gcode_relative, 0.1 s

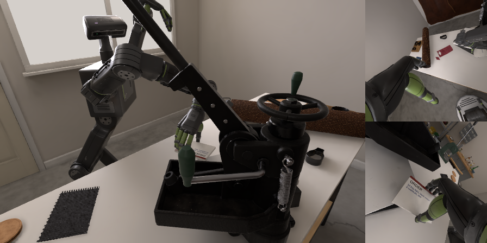R 450 -384 127, -10 2 -100, -46 -89 3, 85, tips 14 -5 124, 21 95 125, 4 96 125, -13 89 122, -28 91 108. L 291 -57 523, 0 0 -100, -100 0 0, 96, tips 15 12 123, 21 -106 124, 4 -106 125, -13 -107 122, -28 -104 102. Camera 473 -1025 555, -8 89 -45, 100 7 -4

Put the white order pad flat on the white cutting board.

T1 G91 G1 X4.7 Y-2.2 Z-0.8 A0.0 B-0.1 C4.1 S70.0
